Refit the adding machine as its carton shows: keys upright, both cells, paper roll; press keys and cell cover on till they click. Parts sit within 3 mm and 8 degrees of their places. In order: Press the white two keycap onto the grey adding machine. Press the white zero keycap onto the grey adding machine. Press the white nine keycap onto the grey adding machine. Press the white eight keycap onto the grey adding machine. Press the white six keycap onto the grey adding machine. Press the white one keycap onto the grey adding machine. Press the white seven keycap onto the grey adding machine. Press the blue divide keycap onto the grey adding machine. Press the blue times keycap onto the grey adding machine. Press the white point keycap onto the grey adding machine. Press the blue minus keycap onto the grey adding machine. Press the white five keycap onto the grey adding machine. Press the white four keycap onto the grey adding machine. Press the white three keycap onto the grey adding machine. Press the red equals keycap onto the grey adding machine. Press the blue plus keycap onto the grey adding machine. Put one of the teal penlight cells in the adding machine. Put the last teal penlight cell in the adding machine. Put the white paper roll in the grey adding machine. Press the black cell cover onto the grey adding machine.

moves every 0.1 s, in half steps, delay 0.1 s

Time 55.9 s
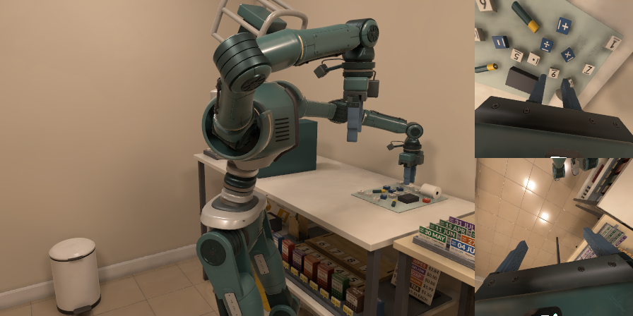C514 R566542472500600500535500594110e503500433 L672625641500600500576500565030e601551651

L498540501
L500534500
L499526498
L500518500
L502510499
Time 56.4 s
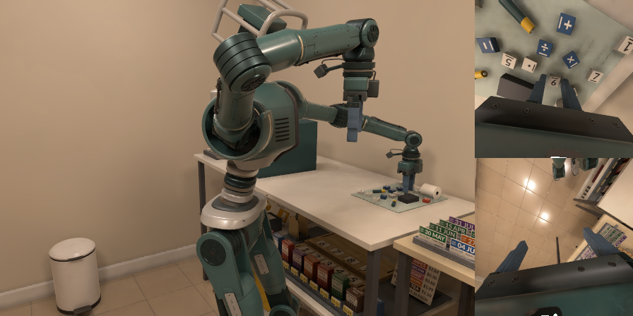C514 R566542472500600500535500594110e503500433 L672634641500600500577500564030e601555648

hold
L500502500
L500502500500500500482
hold
hold
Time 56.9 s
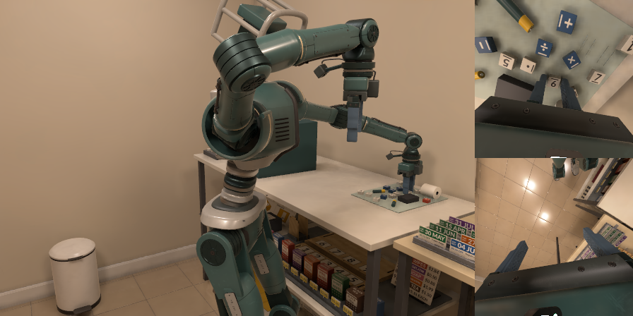C514 R566542472500600500535500594110e503500433 L672635641500600500577500564024e602556648

hold
hold
hold
L498486501
L498468501
L501440502
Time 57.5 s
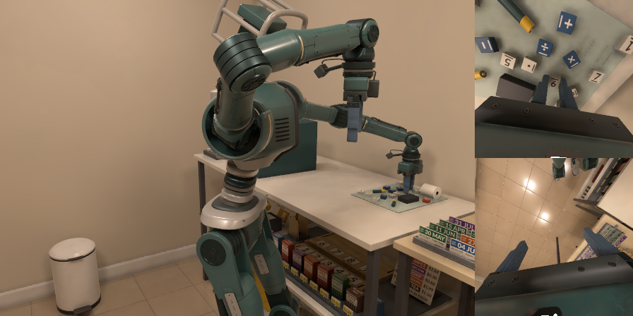C514 R566542472500600500535500594110e503500433 L672633641500600500577500564021e601556648

L498416501
L488394507
L475380516500498500500e469448548
L458380527500488500500e457450555
L443388533500478500500e449460558
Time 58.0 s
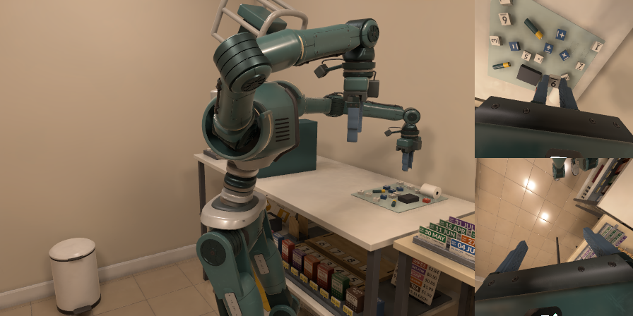C514 R566542472500600500535500594110e503500433 L667605644501600500574499567021e594543660

L434396542500472500500
L427402546499472503500
L421406547499472503500
L416412550499472503500
L414416552498470501500
